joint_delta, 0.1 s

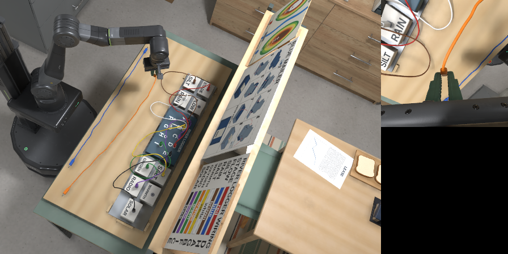R joints -30 28 55 6 97 81, 533 224 188, -6 8 -99, -77 -64 0, 11. Torso joints 305. Base. Camera 859 -644 1667, -4 43 -90, 90 41 16

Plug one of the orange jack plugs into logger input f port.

R490507491411485410489 B500500500
